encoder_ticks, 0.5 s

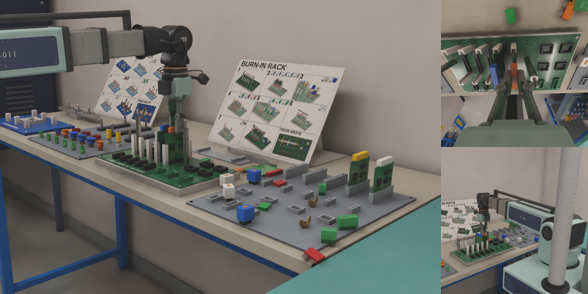R joints 6 93 68 81 0 -92 -6, 657 -61 113, 1 0 -100, 0 -100 0, 11. Torso joints 679. Base. Camera -149 -1077 390, 67 70 -25, 73 -69 0
2114,3102,68,81,2051,998,1981,11,679,0,0,2048

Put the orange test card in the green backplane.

2114,3104,68,80,2051,997,1981,26,679,0,0,2048
